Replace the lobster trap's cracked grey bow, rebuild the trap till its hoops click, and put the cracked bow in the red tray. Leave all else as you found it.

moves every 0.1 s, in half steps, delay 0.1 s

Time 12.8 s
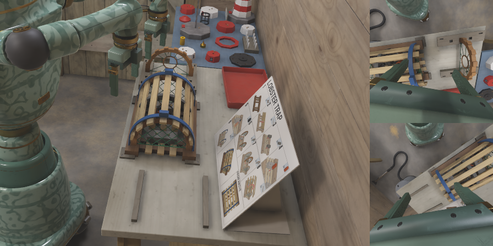C537 R472671517500600500540500592110e424618464 L491690607500600500540500592110e461650671

hold
R496498490500506500500
R489498474500516500500
R480496453500532500500
R473494432500546500460 L497498500
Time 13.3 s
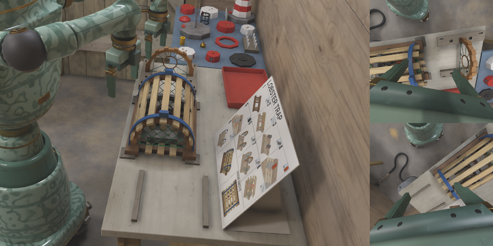C537 R471671514500600500547500588110e422618462 L491690607500600500540500592110e461650671

R465494414500558500460
R462494403500566500460
R460492397499568501460
R460492397499568501461
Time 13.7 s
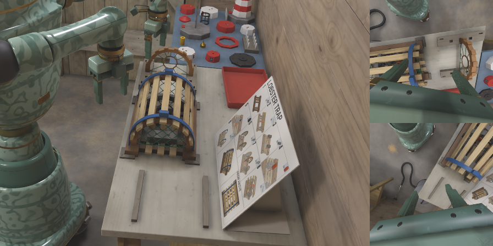C537 R464670496501600500580499560053e412619449 L491690607500600500540500592110e461650671

R458492399499570501500
R460494397499570501500
R458494396499570501500
R460492397500568500500
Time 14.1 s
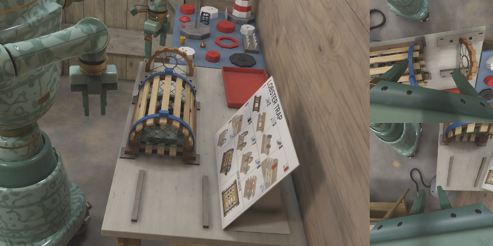C537 R455669474500600500599500515029e397620437 L491690607500600500540500592110e461650671

R461492404500564500500
R466494416499558501500
R474496433499546501500
R483496453499530501500
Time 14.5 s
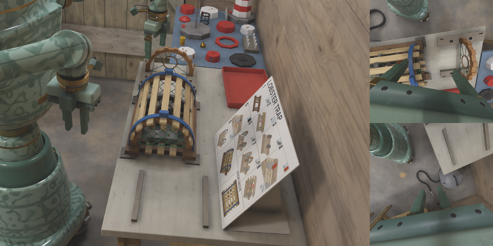C537 R448668455500600500596500471029e382622430 L491690607500600500540500592110e461650671

R489498474499518501500
R496498490
hold
hold
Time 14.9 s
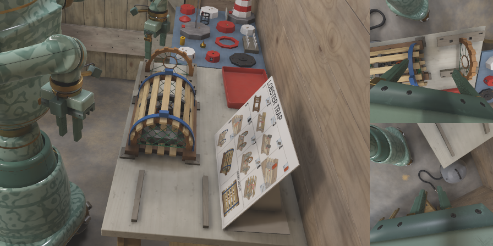C537 R446667451500600500592500460029e378623429 L491690607500600500540500592110e461650671

hold
L499498499
L501498496499498499500
L504498490496496499500
L509498483493494496500
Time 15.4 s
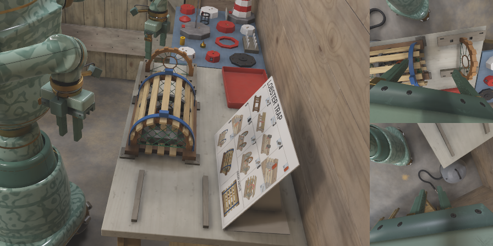C537 R446667451500600500592500460029e378623429 L492690606501600499540501592110e461650671

L513496473489492494500
L518492466485490493500e506496494
L522490459483488491500e507492496
L529486452480488488500e509494495
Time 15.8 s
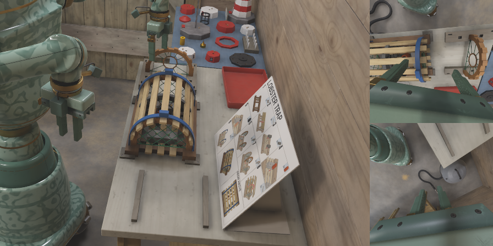C537 R446667451500600500592500460029e378623429 L495689600505599491534507594110e462650670

L534482443475488485500e512500489
L539474434471486484500e512498489
L544468430466486482500e513498485
L551458423462488478500e514494483
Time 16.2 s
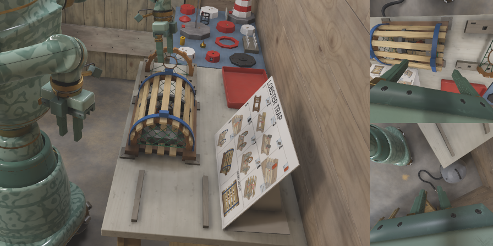C537 R446667451500600500592500460029e378623429 L502685588516595474526521594110e465650667

L553448416459490475500e514494486
L555434413455490474500e516492482
L554420409452494471500e516492482
L553406408450498468500e516490482
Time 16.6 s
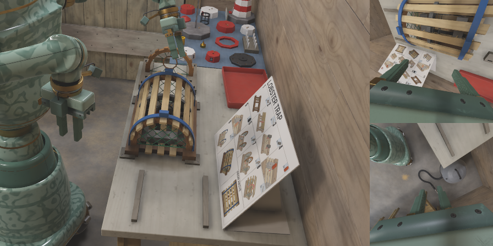C537 R446667451500600500592500460029e378623429 L513674571533580451524543587110e469648664

L547392405448502464500e519486476
L537378406446506461500e517484478
L523366409446512458500e517484478
L507360412449520452500e517484475
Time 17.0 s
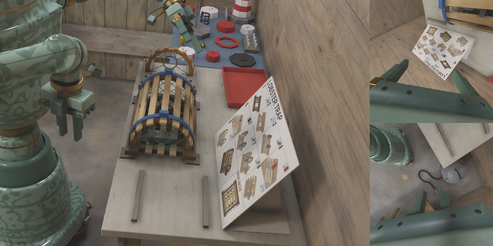C537 R446667451500600500592500460029e378623429 L522651551548547426540564566110e473646659

L493376418462526437500e519486471
L483414425480530422500e518494469
L470452426496530409500e519502465
L456472426505530404500e519504462
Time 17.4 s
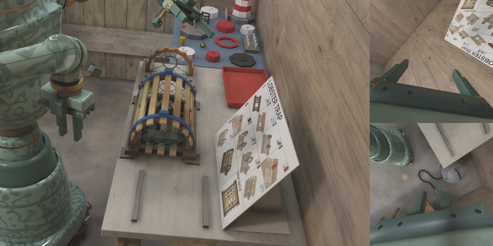C537 R446667451500600500592500460029e378623429 L521629534544508410577547542110e477643652

L438488427509532403500e519506459
L421502429510536401500e518504458
L407522435510538401500
L398540440512542403500
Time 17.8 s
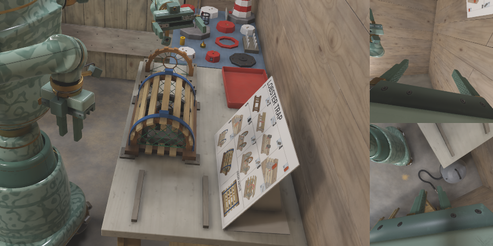C537 R446667451500600500592500460029e378623429 L508628519519490402596480521110e481643644

L392560448515546406500e514498459
L390576458516548407500e512496461
L392592474517552411500e511496462
L401584492519556418500e509486466
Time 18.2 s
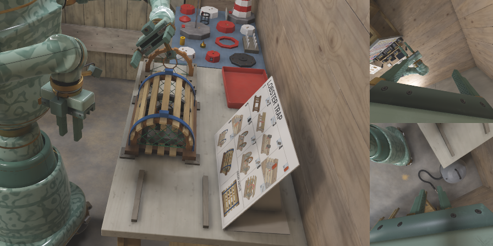C537 R446667451500600500592500460029e378623429 L485642509482500402563423489110e484643636

L416572514524556433500e508472470
L436562534531554443500e505460479
L459560550539548448500e502458484
L483562558545540451500e500456483
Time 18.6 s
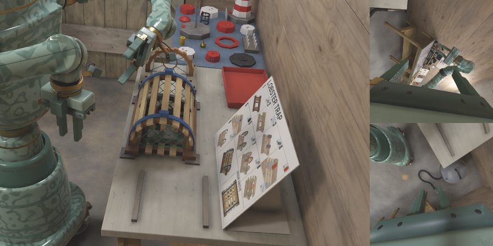C537 R446667451500600500592500460029e378623429 L470657513453532418510409459110e485639630

L507562562549532453500e499458487
L524556566550524454500e499460482
L540544567550518457500e498460483
L548532567547510460500e496462487
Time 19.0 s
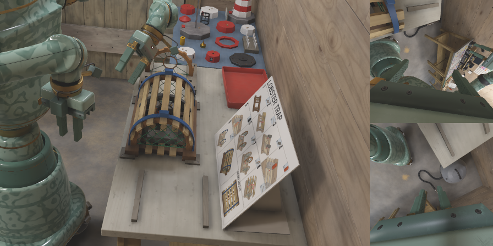C537 R446667451500600500592500460029e378623429 L472670526456572446471432433110e485631627

L554520565546504464500e495462489
L555512563543500467500e495468491
L554504559539496468500e495470491
L550496552534492472500e495474489
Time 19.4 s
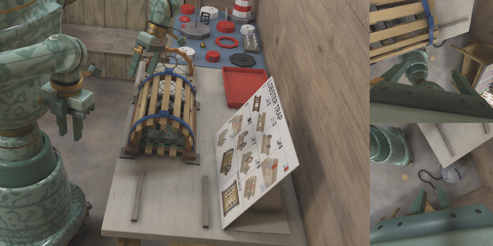C537 R446667451500600500592500460029e378623429 L483674539475593473455465418110e484624625

L544490546530490477500e495474491
L537486539524492479500e496480493
L532486533522492482500e496484496
L526486527516492485500e496484496
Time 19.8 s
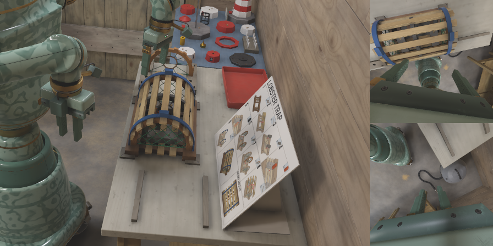C537 R446667451500600500592500460029e378623429 L492673548492599492456489411110e483619624

L519488520512492489500e497488494
L511490514509494492500e499494496
L504494507
hold
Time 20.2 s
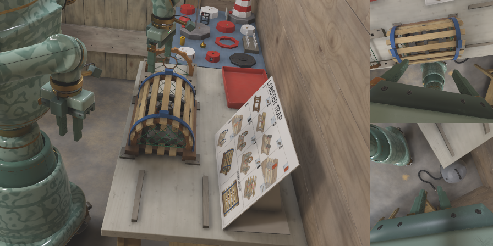C537 R446667451500600500592500460029e378623429 L496671552500600500460500408110e483617623

hold
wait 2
R500502500 L500502500
R500514500e503520497 L501514501e506514497
R500532500e504540493 L501532501501500501500e510536499
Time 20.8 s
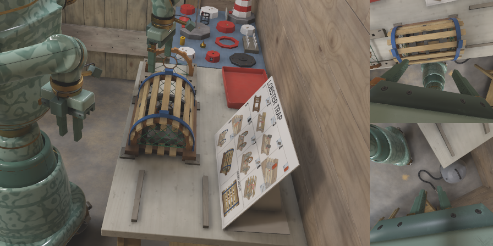C537 R446668451500600500592500460029e378623429 L496671552500600500460500408110e483617623

R501548499501500501500e507554490 L501548499e516554499
R504554499e506558489 L501554499e517560500
R500548500e504552490 L500548500e515552505
R497544503e502548490 L497542503e515552505
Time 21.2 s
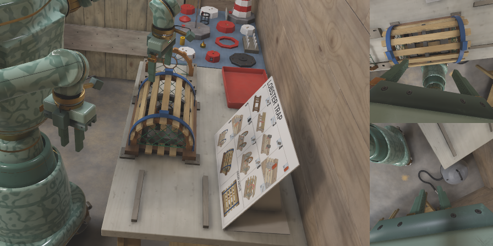C537 R447677450499600500592501460029e380633427 L496680552499600500460500408110e486627623

R496534501e503546492 L496534501e516548502
R499518501e502536493 L497520500e511534503
R496504501499500499500 L499504501499500499500e504514504
Le500500503
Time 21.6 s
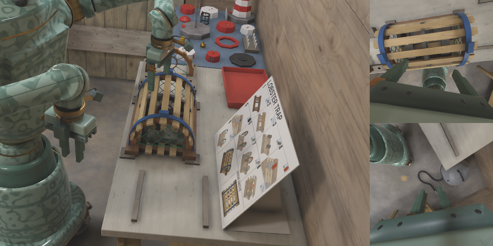C537 R447684450499600500592501460029e380643425 L496688552499600500460500408110e489636624

hold
hold
hold
B501500504
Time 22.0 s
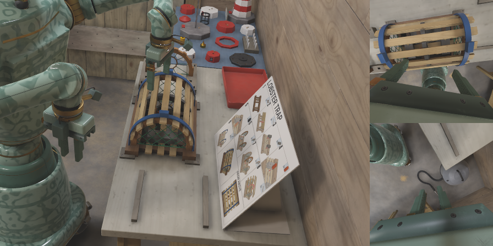C537 R446684451500600500592500460029e380643425 L496687552500600500460500408110e488636624

B504498516
L500500500 B508496533
R503500500 B511495549
B514495560
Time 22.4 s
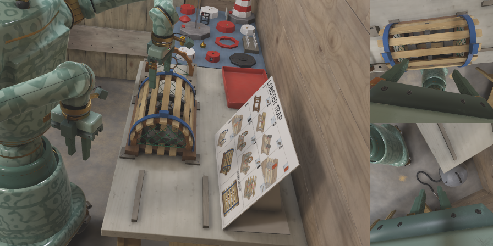C537 R452684453500600500593500464029e388643425 L497687557500600500465500406110e487636628

B516494567
B516493569
B515494566
L497498500 B513495557
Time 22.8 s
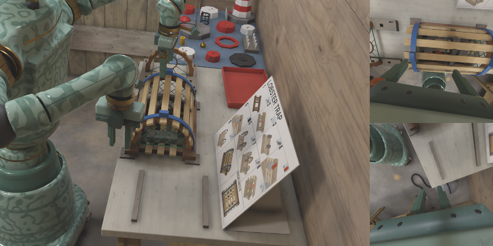C537 R477684466500600500598500482029e418643426 L502687576500600500483500402110e478636645

B510496544
B506497527
hold
hold
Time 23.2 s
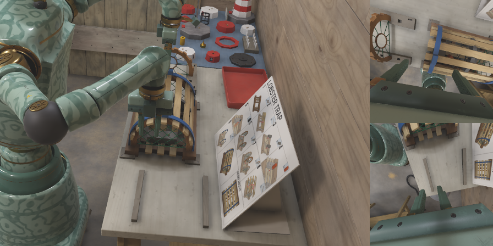C537 R493684478500600499600500495029e440643431 L503687591500600499496499400110e470636655

hold
hold
hold
B502500500
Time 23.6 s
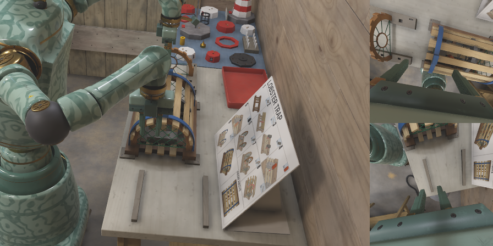C537 R493684479500600500600500496029e440643431 L503687591500600500496500400110e470636656

B507500500
B512500500
B514500500
B513500500
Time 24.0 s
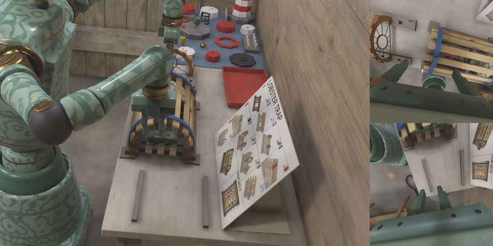C537 R495684478500600500600500496029e443643431 L505687591500600500496500400110e473636655

B508500500
hold
hold
hold
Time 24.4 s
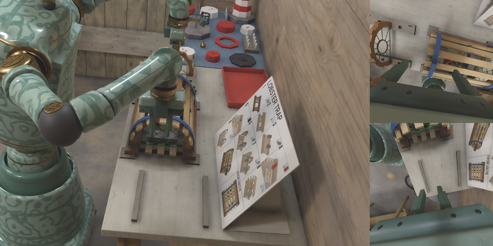C537 R499684478500600500600500496029e446643431 L509687591500600500496500400110e476636655

hold
L493512496500500500460
L483522491500500500460
L479530490500502500460
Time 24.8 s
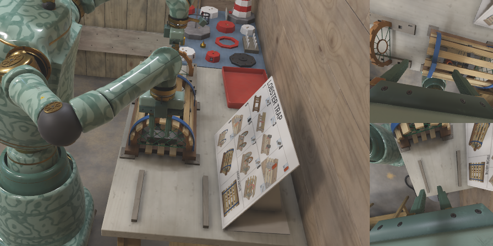C537 R499684478500600500600500496029e446643431 L508688590500600500496500400109e476637655

L482532490499502499463
L486534494
L492534497
L496534499
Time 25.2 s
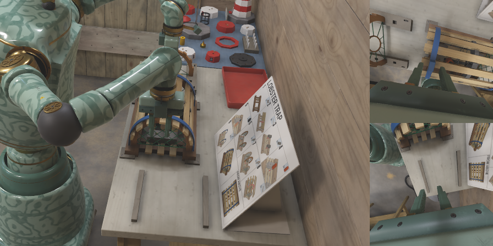C537 R499684478500600500600500496029e446643431 L505695588501600499495499400041e477641656

L499530499
L497518500
hold
hold
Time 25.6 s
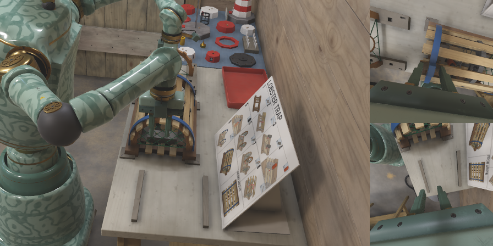C537 R499684478500600500600500496029e446643431 L504701588500600499495499400041e478644656

L500500500500500500460
hold
hold
hold
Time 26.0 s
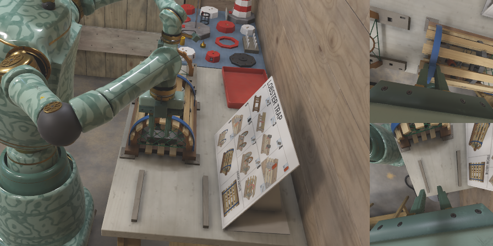C537 R499684478500600500600500496029e446643431 L504701588500600499495499400015e478644656

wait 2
L500494500
L500488500
L500484500
L497486500
hold
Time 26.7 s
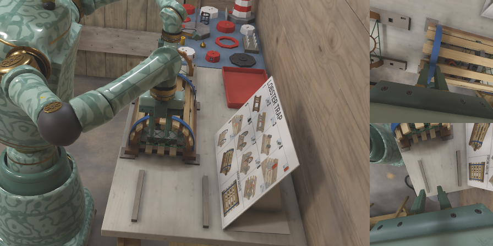C537 R499684478500600500600500496029e446643431 L505700588500600499495499400015e478643656

hold
hold
L500472500
L500442503
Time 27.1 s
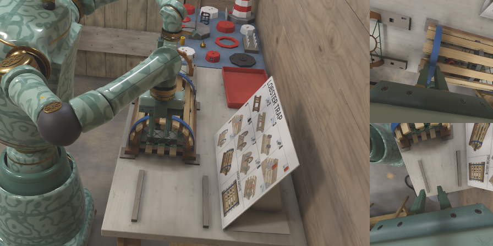C537 R499684478500600500600500496029e446643431 L504699588500600499495499400015e478643656

L500416514
L499410531
L502434565
L502470598
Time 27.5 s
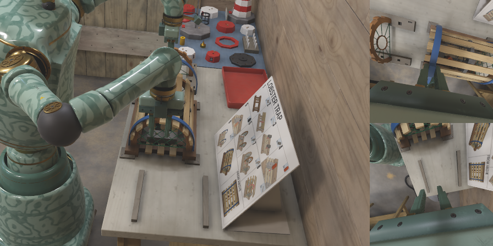C537 R499684478500600500600500496029e446643431 L505684591501600499495499400015e474635657

L503492616
L503498619
L502500617
L502500617503500500500
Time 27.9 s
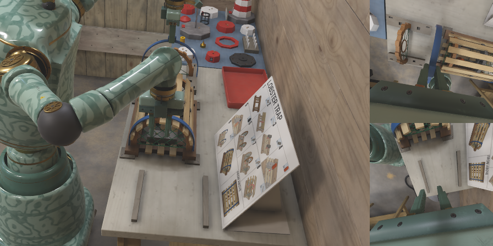C537 R499684478500600500600500496029e446643431 L506680613501600498495498400015e463635672

L503502619
L503502619
L503500619
L503502619
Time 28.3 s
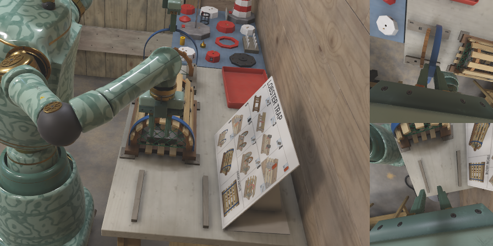C537 R499684478500600500600500496029e446643431 L506680637501600499495499400015e450638682

L503514613
L502528600
L500552566
L499570531
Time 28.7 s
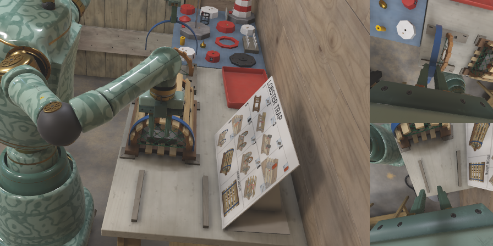C537 R499684478500600500600500496029e446643431 L507682660501600499495499400015e441642688

L500566508
L500544500
L499520499500500500500
hold
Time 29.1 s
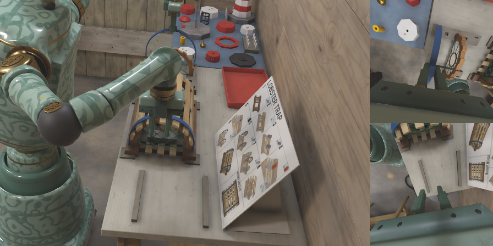C537 R499684478500600500600500496029e446643431 L507695664501600500495500400015e440647689

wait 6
L500500500
L501504501
L503510500
L501510499
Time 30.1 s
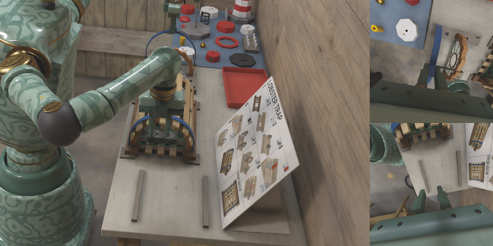C537 R499684478500600500600500496029e446643431 L508696664500600500495500400015e440648689

L500510500
L500508500
L500508500
L499508499
